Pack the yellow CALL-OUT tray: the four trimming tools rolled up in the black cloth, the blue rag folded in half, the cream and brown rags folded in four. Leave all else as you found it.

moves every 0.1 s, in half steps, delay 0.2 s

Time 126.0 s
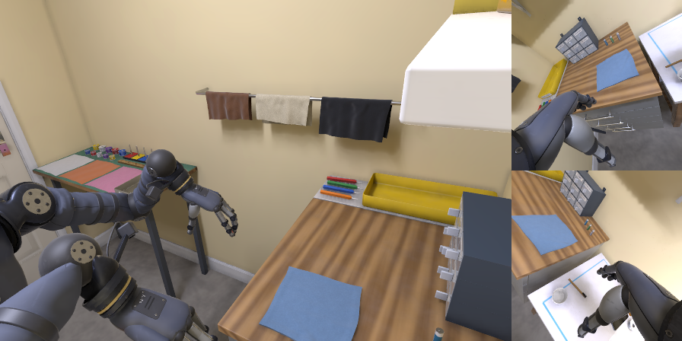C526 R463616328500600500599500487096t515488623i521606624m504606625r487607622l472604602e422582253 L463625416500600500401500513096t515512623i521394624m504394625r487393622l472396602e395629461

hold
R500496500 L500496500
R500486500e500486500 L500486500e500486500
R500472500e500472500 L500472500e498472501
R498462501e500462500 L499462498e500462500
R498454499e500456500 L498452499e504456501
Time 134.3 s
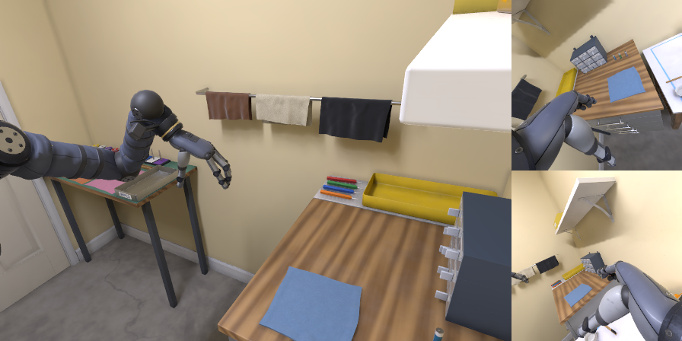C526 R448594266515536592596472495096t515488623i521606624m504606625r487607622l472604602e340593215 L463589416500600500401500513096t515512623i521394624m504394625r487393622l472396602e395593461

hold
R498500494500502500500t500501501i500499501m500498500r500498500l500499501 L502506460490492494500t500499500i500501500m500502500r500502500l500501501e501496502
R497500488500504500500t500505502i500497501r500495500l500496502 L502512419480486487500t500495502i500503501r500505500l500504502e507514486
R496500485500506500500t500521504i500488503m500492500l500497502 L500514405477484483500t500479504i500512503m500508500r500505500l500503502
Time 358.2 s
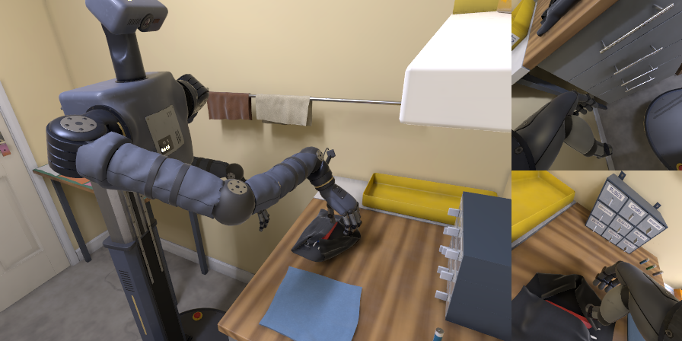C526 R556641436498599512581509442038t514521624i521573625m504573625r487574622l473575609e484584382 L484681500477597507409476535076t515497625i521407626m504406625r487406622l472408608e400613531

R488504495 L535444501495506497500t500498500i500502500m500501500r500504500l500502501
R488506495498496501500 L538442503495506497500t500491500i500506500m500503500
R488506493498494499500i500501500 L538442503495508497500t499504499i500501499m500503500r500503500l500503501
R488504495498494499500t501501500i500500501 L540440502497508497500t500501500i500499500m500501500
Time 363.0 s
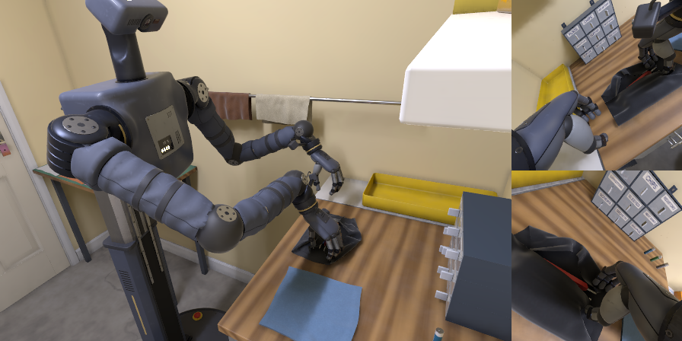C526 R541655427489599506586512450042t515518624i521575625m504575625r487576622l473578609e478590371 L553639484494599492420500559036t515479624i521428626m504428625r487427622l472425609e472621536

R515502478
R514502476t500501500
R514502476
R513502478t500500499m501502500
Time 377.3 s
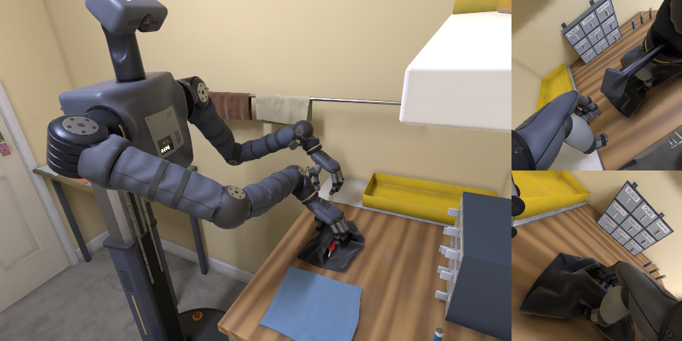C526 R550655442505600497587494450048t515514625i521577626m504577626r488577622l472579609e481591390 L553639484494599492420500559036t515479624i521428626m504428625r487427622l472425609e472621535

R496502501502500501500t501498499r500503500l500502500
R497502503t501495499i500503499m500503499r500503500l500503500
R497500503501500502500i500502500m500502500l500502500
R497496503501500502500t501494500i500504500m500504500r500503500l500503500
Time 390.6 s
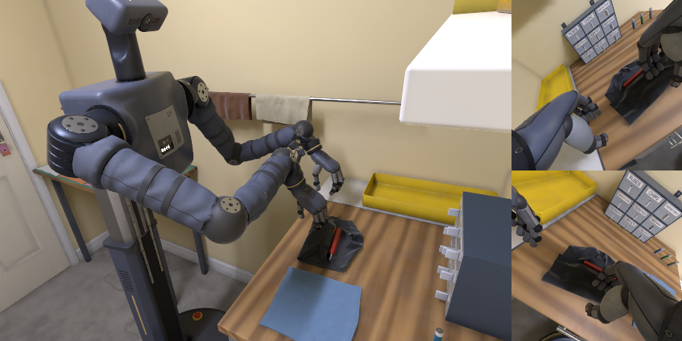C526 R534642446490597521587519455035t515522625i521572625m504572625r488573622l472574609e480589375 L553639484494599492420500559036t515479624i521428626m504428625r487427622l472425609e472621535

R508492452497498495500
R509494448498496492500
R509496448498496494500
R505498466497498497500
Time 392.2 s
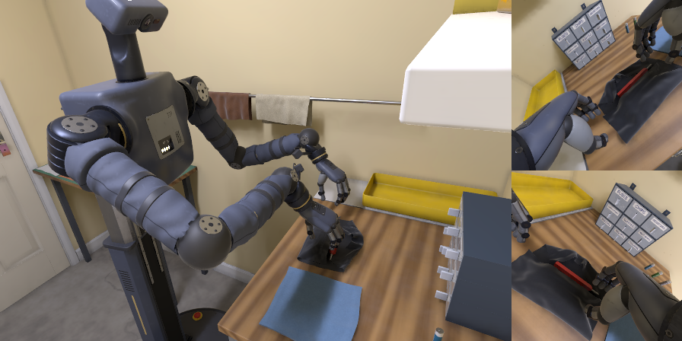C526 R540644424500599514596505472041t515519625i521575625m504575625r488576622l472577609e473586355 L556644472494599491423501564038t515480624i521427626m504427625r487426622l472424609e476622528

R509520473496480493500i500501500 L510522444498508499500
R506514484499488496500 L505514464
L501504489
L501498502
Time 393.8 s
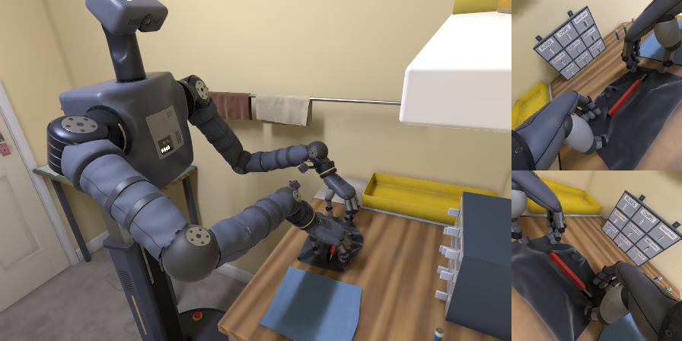C526 R542650417504599512599497489046t515516625i521578625m504577625r488578622l472580609e469587349 L559650457494599489428503570041t515481624i521425626m504425625r487425622l472423609e480623519

R500518500 L502518499
R500516500 L500516500
R500512500 L500512500
R500508500e502498501 L500510500
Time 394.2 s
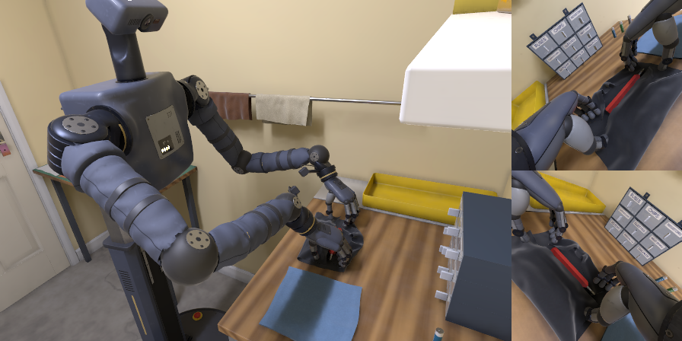C526 R542654417504599512600497491050t515515625i521579625m504579625r488579622l472582609e468588350 L559654458493599489431503572041t515481624i521425626m504425625r487424622l472423609e480623520

R500506500 L498508501
R500504500
Rt500498500i500502500m500502500r500502500l500502500 L500502500t500502500i500498500m500498500r500499500l500498500
R501502498500504500500 L502502499500492500500t500503500m500497500
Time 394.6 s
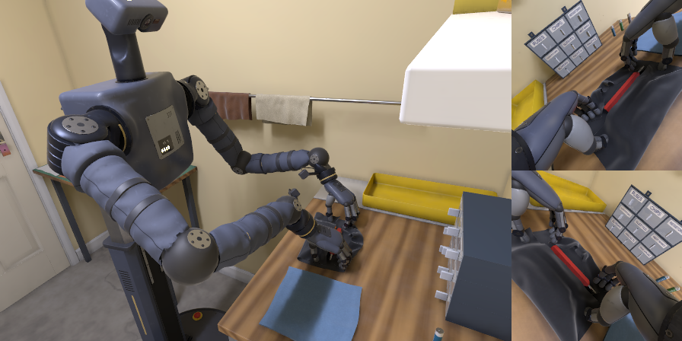C526 R542656417504599512600497491050t515514625i521579625m504579625r488579622l472582609e468589350 L559656458494599489431503572041t515481624i521425626m504425625r487424622l472423609e479623520

R503502497500508500500t500496499i500503500m500504500r500503500l500503500 L504502501500484500500t500505500i500497500m500496500r500497500l500497500
R503502497500510500500t500495499m500504500 L506502500501482502500t500505500m500496500
R503502497498510501500t500494499i500503500m500505500r500504500l501503500 L506502500501484502500t500506500i500497500m500495500r500496500l500497500
R503502497500508500500t500495500m500505500 L506502500500484500500t501506500i500497500
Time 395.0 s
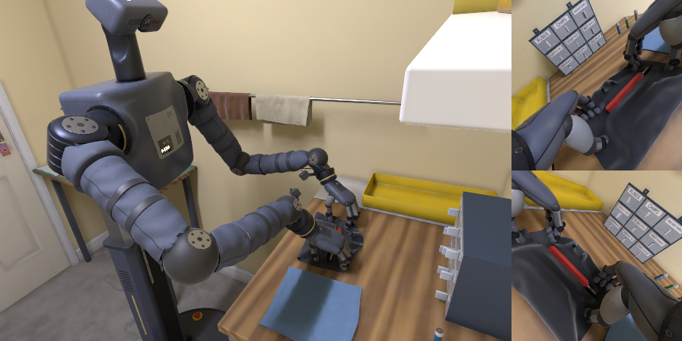C526 R543656417504599512599497487055t515512624i521582625m504582625r488582622l472585609e468589351 L560656458494599489425503567046t515483624i521423626m504422625r487422622l472420609e478624519

R503502495500508500500t500495500i500503500m500506500r500504500l500503500 L505502503500484500500t501507500i500496500m500495500r500497500l501496500
R503502495501508502500t500496501m500505501 L505500503500486500500m500495500r500498500
R503502497501508502500t500495501i500504500m500506501r500503500 L506500500502486499500t500507500i500496500m500494500r500496500l500496500
R503502497500506500500t500496500r500503500l500501500 L506502498500488500500r500497500l500498500
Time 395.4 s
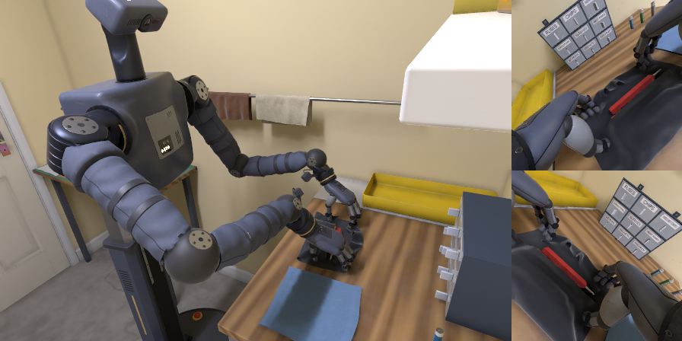C526 R543656416505599512598498481064t515507624i521585625m504587625r488586622l472589609e468590352 L561656458495599488418502557056t515489624i521419626m504417625r487418622l472416609e477625517

R505502497500506500500t500495500i500504500m500506500r500504500l500503499 L506502498500488500500t500506500i500496500m500495500r500496500l500498500
R505502495500506500500m499506500 L506502500500488500500t500504500l500498500
R505502495500506500500t500495500i500503500m499507500r500504500l500504499 L506500500501490502500t500505500i500496500m500495500r500496500l501498500
R505502497501506502500 L506500500501490502500l500497499
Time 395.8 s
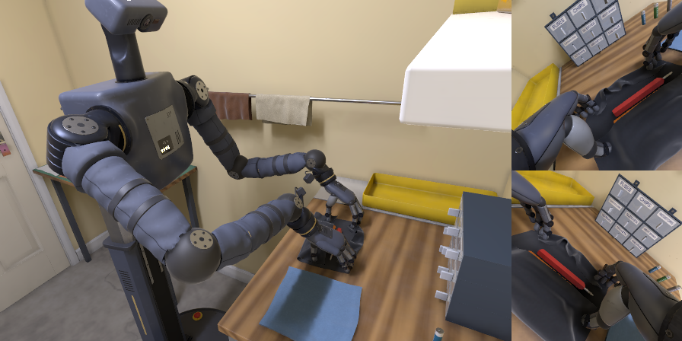C526 R544656415505599512597498476074t515501624i521589625m504591625r488590622l472591609e469591353 L562656458496599488413502549068t515496624i521414626m504411625r487414622l472412609e476626515

R503502497501506502500t500496499i500504500m500505500r500505499l500503499 L508502500500490500500t500503500i500496500m500495500r500496500l500496499
R503502495500506500500t500498499 L506502500500492500500t500499500
R505502495500506500500t500498500i500504500m500506500r500504500l500504498 L506500500502492499500t500501500i500496499m499495500r500496500l500495498e496504486
R505502497t500500501r500501500l500503499 L506500500502492499500l500497499
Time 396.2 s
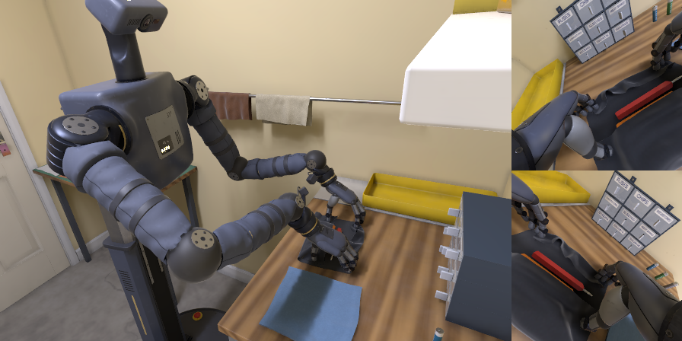C526 R545656415505599511596498472083t515497624i521593625m504596625r488595621l472593608e469591354 L564656458496599488410502543076t515500624i521410626m504407625r487410622l472408608e476626513

R505502497501504502500t500499501i500503500m499505500r500502500l500504498 L508502500500492500500t500503500i500496500m499495500r500495500l500497499
R505502497501506502500r500501500 L508502500500492500500l500498499
R505502497t500497500i499503500m499506500r500503500l499505498 L507502502500494500500t500503500i500496500m500495500r500496500l500497499
R503502495500504500500l499504498 L506502500501494502500t500503500i500497500m500496500
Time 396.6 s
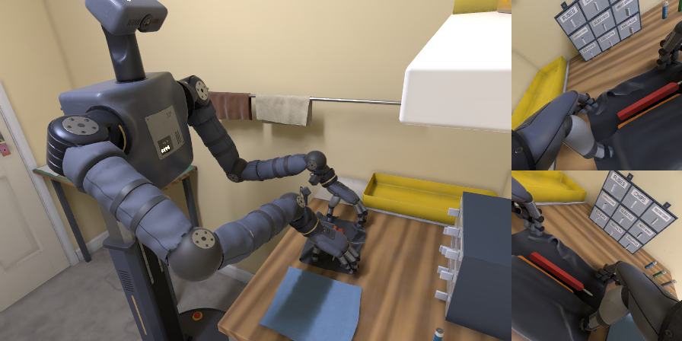C526 R546656414505599511595499468087t515496625i522597625m505600625r488598621l473596607e469591354 L565656458497599488407502537082t515501624i521405625m504403625r487405622l472404607e476627510

R503502495500504500500t500495499i500504500m499506500r500503500l499505498 L506500500501494502500t500504500i500496500m500495500r500496500l500496498
R505502497500504500500 L506500500500494500500t500504500i500497500
R505502497501504502500t500495498i500503499m499505499r500504500l500504498 L506502500500494500500t500504500i500497500m499496500r500496500l500497498
R503502497501504502500 L506502500500494500500i500497500m500499501r500497500l500497499
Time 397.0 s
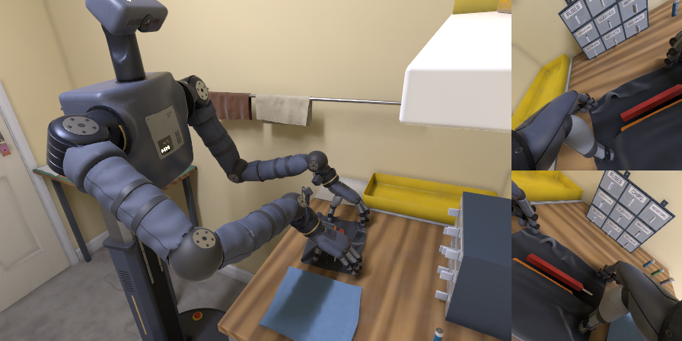C526 R546656413506599511594498466096t515492624i521602625m504604625r487601621l472600605e469592355 L566656459497599488406501533092t515506624i521400625m504397625r487400622l472401605e476627509

R503502497500504500500t500496499i500503499m499505499r500504500l500503498 L506500500t500504499i500496499m500499500r500495500l500496498
R503502497500504500500t500499500l500502499 L506500498500496500500
R503500497m499502500 L506500498500496500500e506496507
R503500497 Le507496511
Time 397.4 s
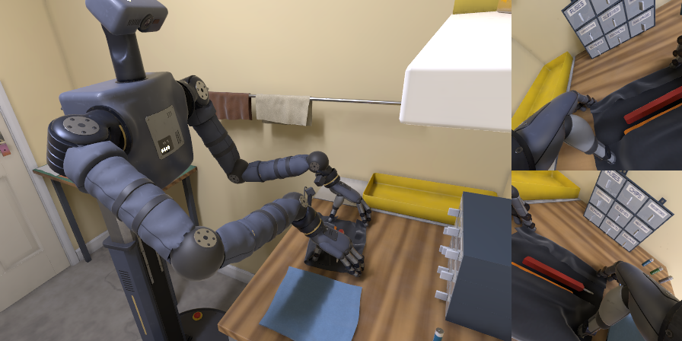C526 R547656413506599511593499463096t515487623i521602625m504609624r487606621l472603603e470592355 L568656459498599488404501529096t515510624i521397625m504395625r487395622l472397603e477627508

Rm499500501 L501500502
Rm500499501
Rm500498501
hold
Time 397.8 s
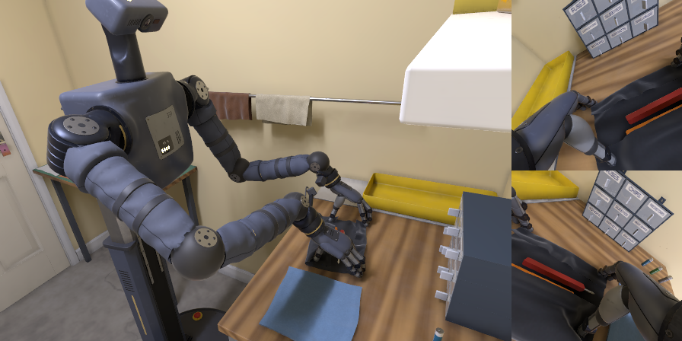C526 R548656412506599511593499462096t515488623i521604625m503610625r487607621l472604602e470592356 L568656459498599488404501528096t515512623i521399626m504394625r487394622l472396602e477626509

Rm500497500
hold
R499500502498500499500t500501500m500497500r500499500l500499500
R497496503494496493500m500497500e502496499
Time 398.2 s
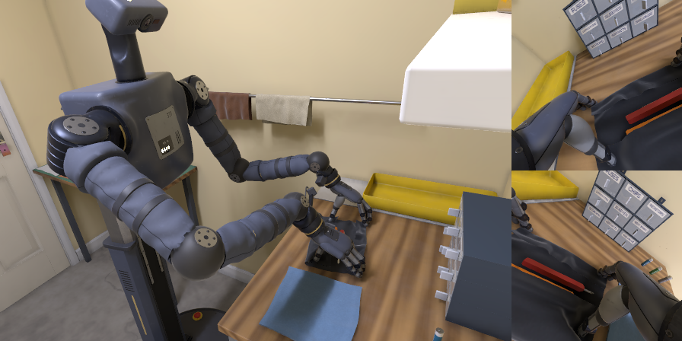C526 R548656412506599511593499462096t515488623i521604625m504608625r487607621l472604602e470592356 L568656459498599488404501528096t515512623i521399626m504394625r487394622l472396602e477626509

R497494505491494490500
R497492505491494488500
R498494509491490490500t500501500i500499500m500499500r500498500l500499501
R499496511490486494500l500500501
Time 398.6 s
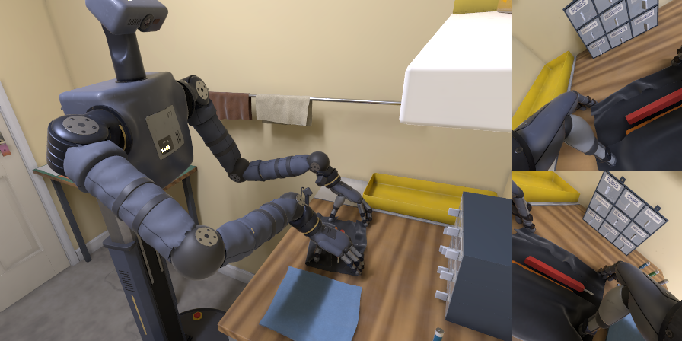C526 R548655413511599506593492465096t515489623i521605625m504605625r487606621l472603602e470591356 L568656459498599488404501528096t515512623i521399626m504394625r487394622l472396602e477626509

R499496513489484497500t500502501i500499500m500498500r500498500l500499501
R499498511489482497500
R499498511489482497500t500502501i500502499m500498500r500499500l500499501
R499498511488482495500e508488500
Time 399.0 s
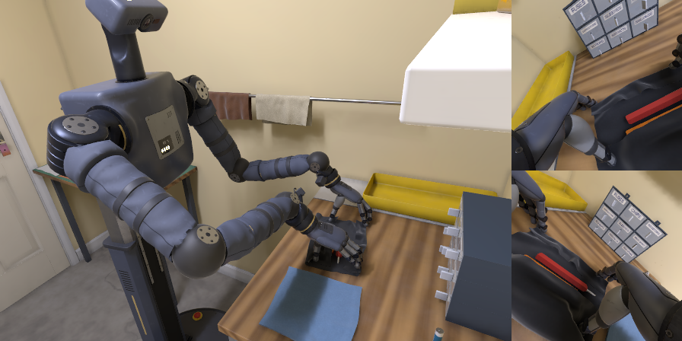C526 R547654415515599500596485476096t515490624i521599626m504603625r487603621l472602603e470591356 L568656459498599488404501528096t515512623i521399626m504394625r487394622l472396602e477626509

R499498511488482495500i500504499r500499500
R499498511491482496500t500501500
R497500511491482496500t500502500i500505498m500499500r500495500l500496502
R498502507491484498500t500506502i501500500m500497501r500495500
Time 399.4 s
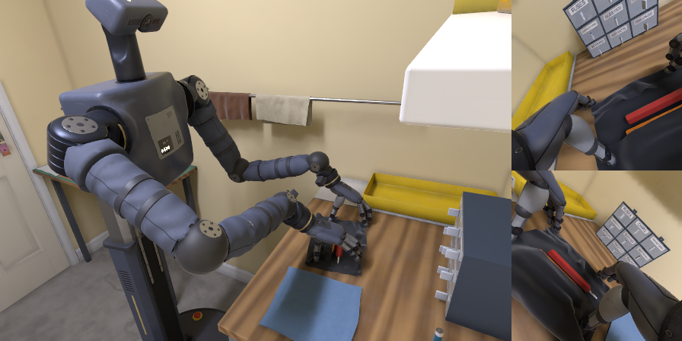C526 R547653417519598493598480491094t515492624i521599626m504602625r487602621l472602604e472589356 L568656459498599488404501528096t515512623i521399626m504394625r487394622l472396602e477626509

R498502507494484500500t500502501m500499501r500497500l500498501
R498502507494484502500t500506501i500501500m500498500r500498500l500499501
R498504507494486502500t500501499r500501500l500501500
R498504507492486502500i500500499
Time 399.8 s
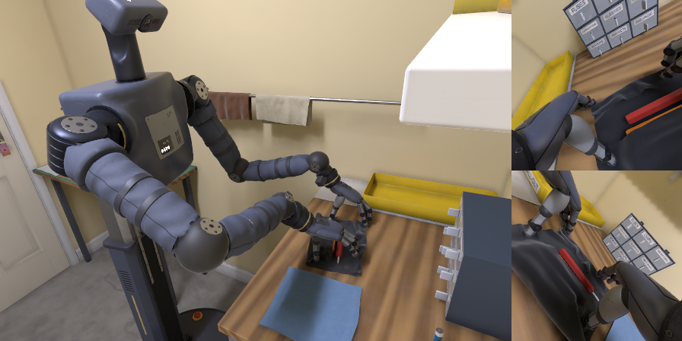C526 R547653419521597490598480505090t515495625i521599626m504600626r487598621l472598605e473587355 L568656459498599488404501528096t515512623i521399626m504394625r487394622l472396602e477626509

R498502507492484500500m500499500
R498502509494484500500t500499500i500501500m500499500r500497500l500498501
R500504506495488503500t500501500i500499500r500499500l500499500
R501504504498494507500
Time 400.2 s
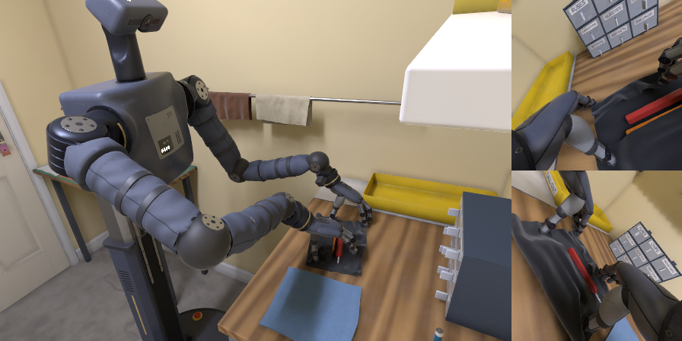C526 R546654420521597487597481517089t515495624i521599626m504598625r487599621l472599605e473585355 L568656459498599488404501528096t515512623i521399626m504394625r487394622l472396602e477626509

R502506499499498511500t500502500i500501500r500498500l500498501e512484507
R502506499497498511500t500507501i500499500m500497500r500496500l500497502
R502506499497500511500t499500500i500498499m500499500r500501500l500499500
R502506501499500511500t500499500i500501499l500502499
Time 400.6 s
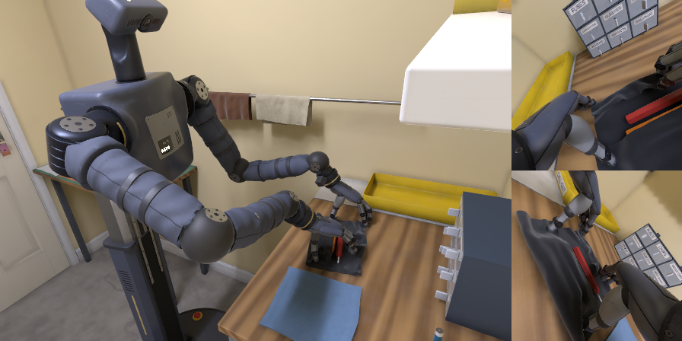C526 R546654421515598486597488522088t515497624i521600626m504598625r488596621l472597606e475583356 L568656459498599488404501528096t515512623i521399626m504394625r487394622l472396602e477626509

R502504501498496509500t500497500i500501500m500501500
R501502504499492504500
R497502505500488500500i500498500
R497500505500486500500
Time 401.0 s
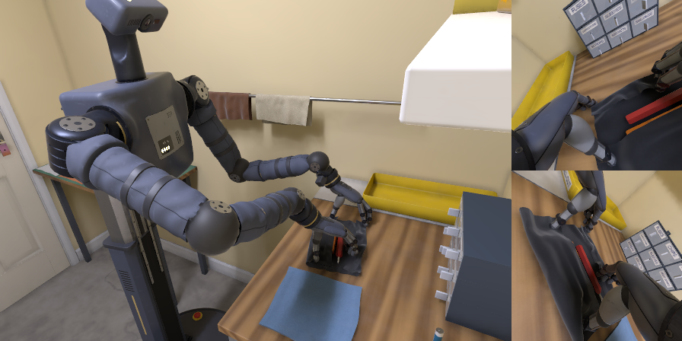C526 R546655421508598484597496524087t515496625i521599626m504597625r487598621l472598606e478581358 L568656459498599488404501528096t515512623i521399626m504394625r487394622l472396602e477626509

R497500503500488500500
R497502505501488498500
R497500505501486498500t501500499
R497502505500486500500
